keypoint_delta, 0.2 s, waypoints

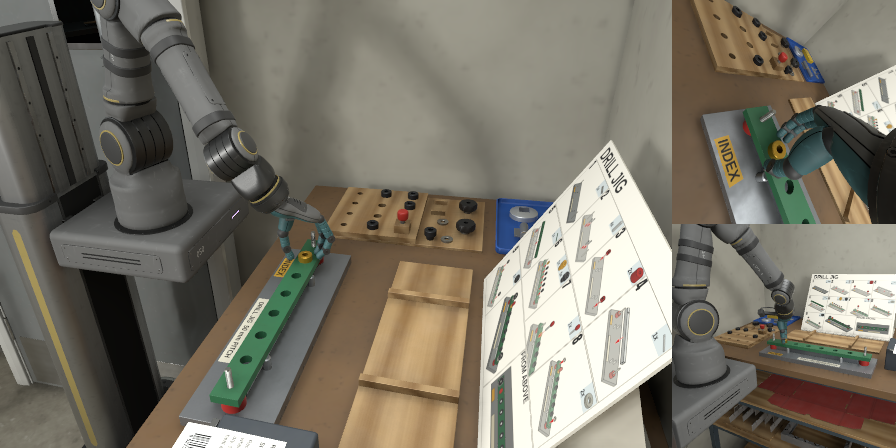R -71 471 769, -3 100 -4, 98 4 22, 35, tips 13 16 104, 20 63 105, 6 65 105. Base. Camera 534, -2 48 88, 100 4 0

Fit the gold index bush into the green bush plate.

R506478507496499497504500503t500500500i501504501m500499500 B500500500
